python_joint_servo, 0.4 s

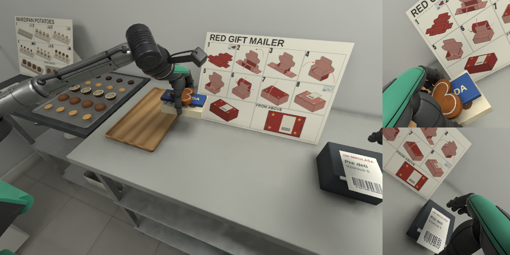R joints 63 78 -49 142 53 -78 62, 428 -217 1042, 15 0 -99, 99 0 15, 96, tips 15 -12 123, 21 106 124, 4 106 125, -13 107 122, -28 103 103. L joints 72 65 -60 118 56 -76 56, 522 225 1021, 5 -8 -100, -100 -8 -4, 79, tips 15 2 125, 21 -92 125, 4 -92 125, -13 -92 121, -28 -88 110. Torso joints 267. Base. Head 22 38. Camera 124 32 1326, 66 29 -69, 37 -93 -4
right.servo_j([1.107, 1.366, -0.863, 2.482, 0.927, -1.365, 1.088])
right.gripper.move(0.096)
right.move_thumb(0.015, -0.012, 0.123)
right.move_index(0.021, 0.106, 0.124)
right.move_middle(0.004, 0.106, 0.125)
right.move_ring(-0.013, 0.107, 0.122)
right.move_little(-0.028, 0.103, 0.103)
left.servo_j([1.263, 1.132, -1.041, 2.062, 0.976, -1.325, 0.985])
left.gripper.move(0.079)
left.move_thumb(0.015, 0.002, 0.125)
left.move_index(0.021, -0.092, 0.125)
left.move_middle(0.004, -0.092, 0.125)
left.move_ring(-0.013, -0.092, 0.121)
left.move_little(-0.028, -0.088, 0.110)
torso.move(0.267)
base.move(0.000, 0.000, 0.000)
head.move(0.383, 0.665)

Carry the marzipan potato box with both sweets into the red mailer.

right.servo_j([1.107, 1.368, -0.863, 2.483, 0.928, -1.363, 1.088])
right.move_index(0.021, 0.105, 0.124)
right.move_little(-0.028, 0.104, 0.102)
left.servo_j([1.257, 1.133, -1.033, 2.070, 1.008, -1.290, 0.931])
left.gripper.move(0.064)
left.move_thumb(0.015, -0.024, 0.126)
left.move_index(0.021, -0.077, 0.125)
left.move_middle(0.004, -0.085, 0.125)
left.move_ring(-0.012, -0.088, 0.121)
left.move_little(-0.028, -0.089, 0.109)
head.move(0.382, 0.665)
